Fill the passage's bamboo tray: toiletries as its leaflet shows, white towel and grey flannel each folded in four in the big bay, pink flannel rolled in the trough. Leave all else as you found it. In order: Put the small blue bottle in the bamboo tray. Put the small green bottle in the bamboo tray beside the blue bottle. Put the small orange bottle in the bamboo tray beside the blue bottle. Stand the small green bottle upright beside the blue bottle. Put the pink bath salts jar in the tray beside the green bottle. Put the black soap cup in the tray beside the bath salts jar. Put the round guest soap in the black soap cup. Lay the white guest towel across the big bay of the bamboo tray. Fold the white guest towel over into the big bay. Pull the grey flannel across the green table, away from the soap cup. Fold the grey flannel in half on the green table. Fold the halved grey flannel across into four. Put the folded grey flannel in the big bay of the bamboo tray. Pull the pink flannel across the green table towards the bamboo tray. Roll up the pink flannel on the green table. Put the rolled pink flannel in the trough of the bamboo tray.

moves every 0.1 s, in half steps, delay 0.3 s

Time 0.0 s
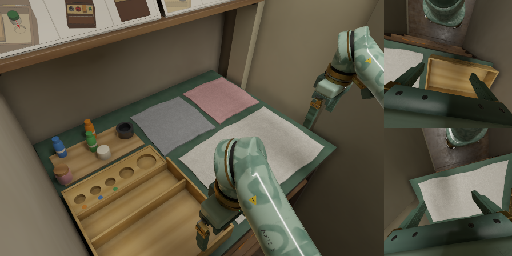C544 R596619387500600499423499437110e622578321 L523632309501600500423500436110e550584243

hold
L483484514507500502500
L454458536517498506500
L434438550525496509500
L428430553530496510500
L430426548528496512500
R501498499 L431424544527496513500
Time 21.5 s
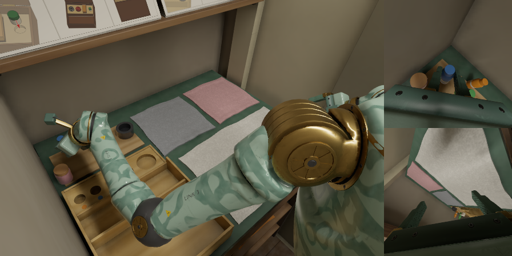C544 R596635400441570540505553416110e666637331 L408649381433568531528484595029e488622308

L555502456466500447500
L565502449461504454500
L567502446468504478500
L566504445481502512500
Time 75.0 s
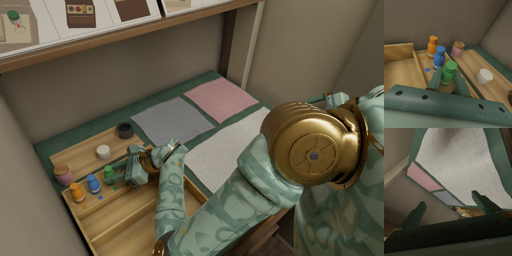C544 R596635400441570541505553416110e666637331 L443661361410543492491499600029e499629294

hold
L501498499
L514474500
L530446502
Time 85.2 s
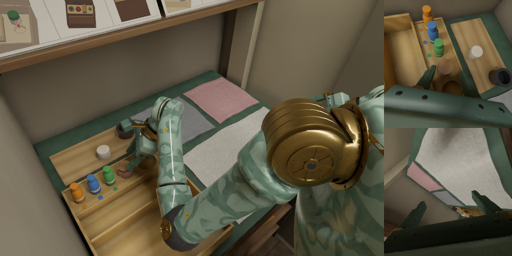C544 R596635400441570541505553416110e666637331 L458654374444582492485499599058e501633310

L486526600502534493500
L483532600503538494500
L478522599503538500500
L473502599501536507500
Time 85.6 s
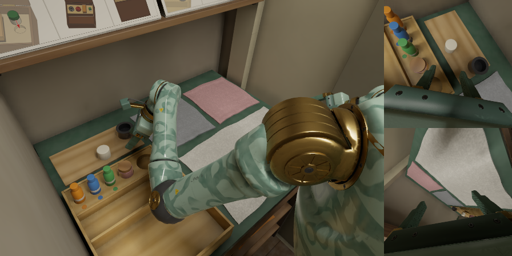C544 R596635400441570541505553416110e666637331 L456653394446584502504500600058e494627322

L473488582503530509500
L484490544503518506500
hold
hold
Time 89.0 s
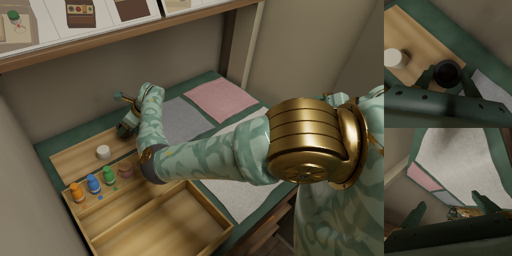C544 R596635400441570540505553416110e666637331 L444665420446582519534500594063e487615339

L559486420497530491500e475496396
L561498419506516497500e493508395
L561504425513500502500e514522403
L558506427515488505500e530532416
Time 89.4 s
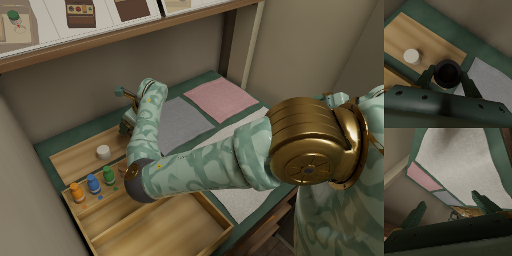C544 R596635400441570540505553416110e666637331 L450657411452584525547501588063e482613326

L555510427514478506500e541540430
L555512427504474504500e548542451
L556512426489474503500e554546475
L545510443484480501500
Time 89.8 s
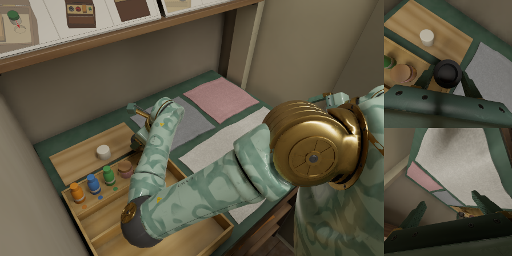C544 R596635400441570540505553416110e666637331 L464657393452581533549494587063e484617306

L523506472
L506502492497496500500
hold
hold
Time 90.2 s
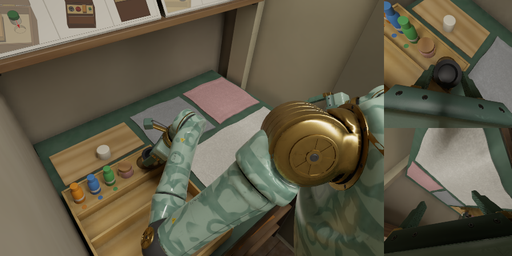C544 R596635400441570541505553416110e666637331 L474659381446581522535498594063e493626299

L481500507504500510500
L464500512508500520500
L464508512507500519500
L476512507504500513500
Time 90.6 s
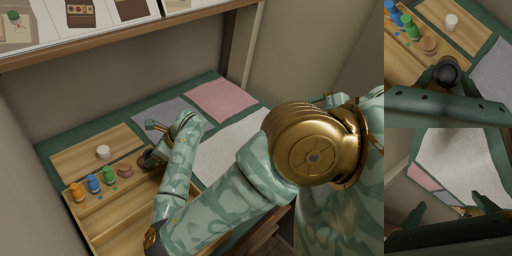C544 R596635400441570541505553416110e666637331 L474659380445581520534499594063e494626299

L489508503503500509500
L497500500
hold
hold
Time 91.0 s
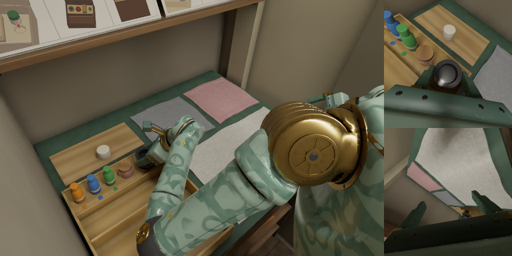C544 R596635400441570541505553416110e666637331 L467661382436573523533500594063e491624299

hold
L501504499
L501508499
L504506496
L507502496499500499500
L509502497499500496500
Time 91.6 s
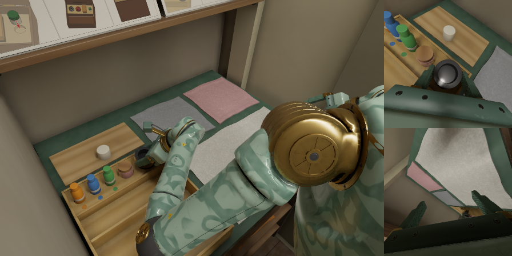C544 R596635400441570541505553416110e666637331 L467662383436573523534500594063e491624299

L504504499497500491500
L500506500495500489500
L499508499495500486500
L499508499495500486500
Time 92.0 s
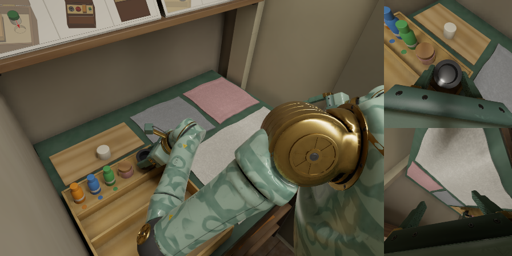C544 R596635400441570541505553416110e666637331 L468663382437574523534500594063e492624298

L497508500496500490500
L499508499497500494500
L499506499
L499506499
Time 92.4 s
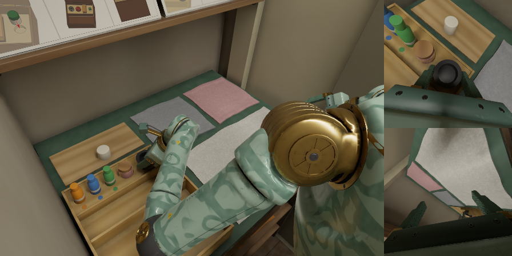C544 R596635400441570541505553416110e666637331 L468665382444580520534500594063e491624300

L499504499
L499504499
hold
hold
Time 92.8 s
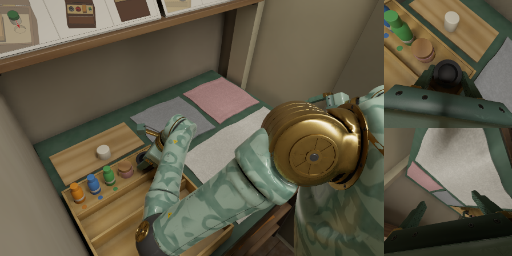C544 R596635400441570541505553416110e666637331 L468666382446582519534500594063e491623300

L500500500500500500500
hold
hold
hold
L500498500
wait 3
L500500500500500500515
hold
hold
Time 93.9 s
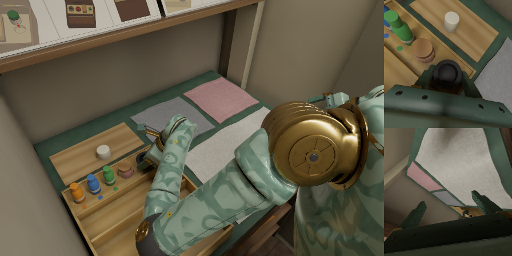C544 R596635400441570541505553416110e666637331 L468666382446582519534500594063e491624300

hold
L503492497
L516468493
L521442490500500497500
L500432500502502487500
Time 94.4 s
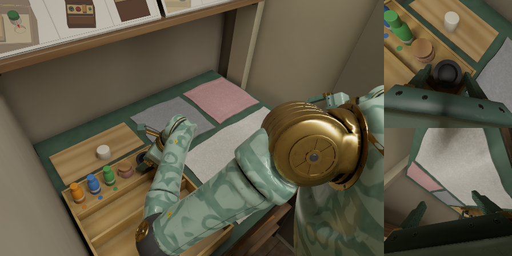C544 R596635400441570541505553416110e666637331 L468667382446582519534500594078e491624300

L470436512500508480500
L437452522495524477500e460464513
L413468523489536480500e457458513
L401486518489540488500
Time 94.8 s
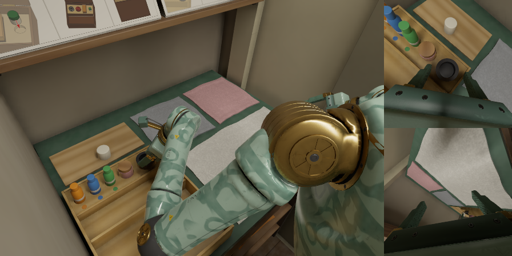C544 R596635400441570541505553416110e666637331 L470657381449584520534498594078e491624300

L397502514489534497500
L394516511494514503500
L402518511501496504500
L441512505503492503500
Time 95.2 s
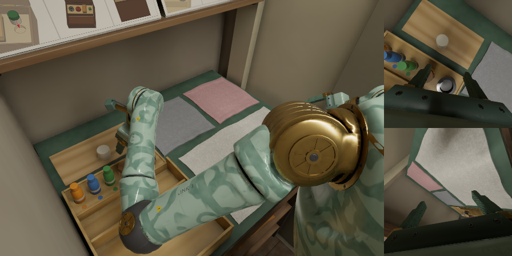C544 R596635400441570541505553416110e666637331 L454650386466591524554498584078e483615303

L480504500
L499500499
hold
L499508501501500501482
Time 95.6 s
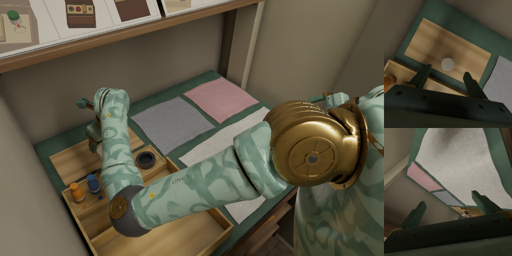C544 R596635400441570541505553416110e666637331 L435653388467591524557500582078e479611308

L493534510e511516512
L488558517500498503500
L487560518
L487548513501500501500
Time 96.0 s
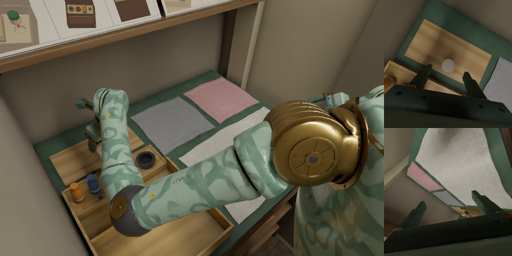C544 R596635400441570541505553416110e666637331 L435653388466591524557500582075e479612308

L491526506
hold
hold
hold
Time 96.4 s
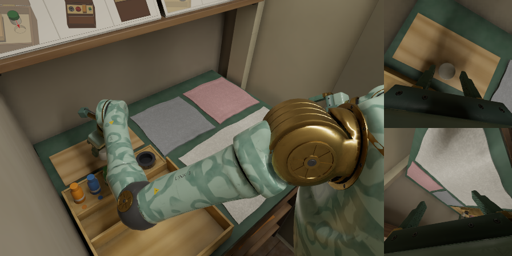C544 R596635400441570541505553416110e666637331 L432665392465591524556500583060e481614313

L500498500500500500471
hold
hold
hold
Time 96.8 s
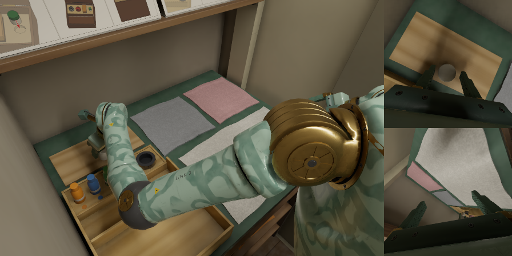C544 R596635400441570541505553416110e666637331 L432666392465590524557500583057e481615313

L499492499
L500464500
L506436497501500501500
L523426492506500500500
L543436487510500499500e506508463
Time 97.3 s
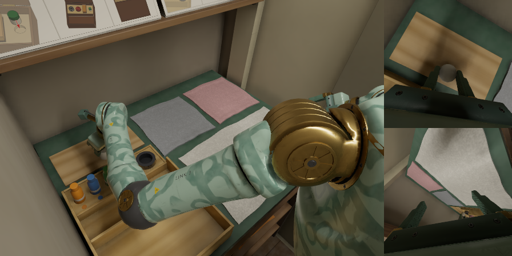C544 R596635400441570541505553416110e666637331 L431666392465590524557500582040e481614313

L568456479518500496500e528530445
L588474473524502496500e544542430
L594488471526502495500e552540427
L592496469519504493500e551534437
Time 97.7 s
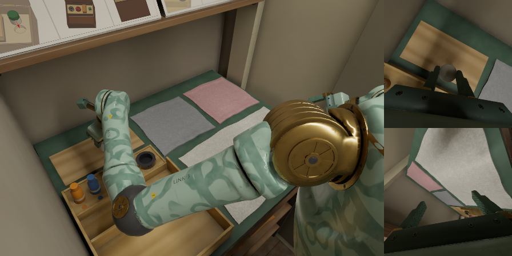C544 R596635400441570540505553416110e666637331 L436652390464589528557497582040e480613308

L590506472506504494500e539522457
L587514475490502498500e519510479
L585518476472498502500e494498511
L574518476462496506500e480494534
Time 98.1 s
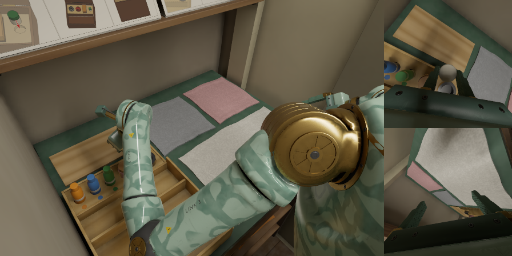C544 R596635400441570541505553416110e666637331 L455649384468584543558482580040e490621294

L544510485473498507500
hold
hold
hold
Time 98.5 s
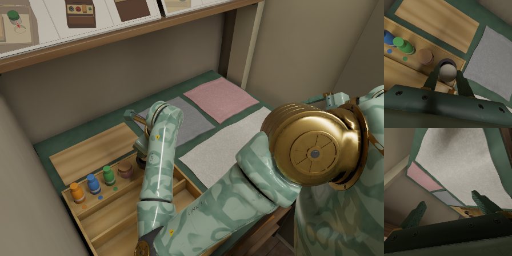C544 R596635400441570541505553416110e666637331 L470652380467589532557492581040e491622294

L486500511508500514500
L474504522518500527500
L476510521519500526500
L484514512514500517500
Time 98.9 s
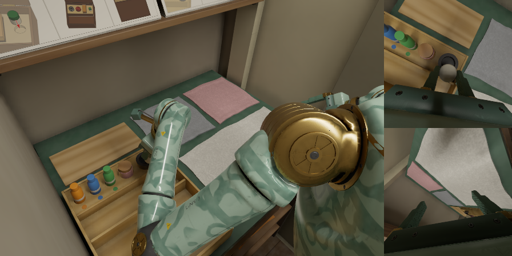C544 R596635400441570541505553416110e666637331 L474653379465590525557500582040e490622295

L493510504507500510500
hold
hold
hold
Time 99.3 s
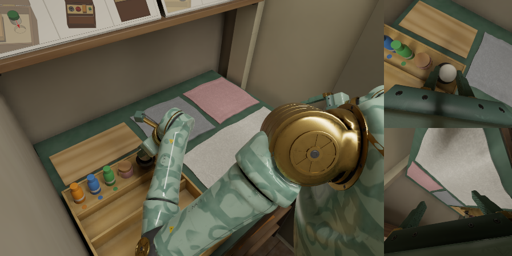C544 R596635400441570541505553416110e666637331 L469655382451581534557500582040e492623293

L500502500
L501506501
L503508500
L506506497
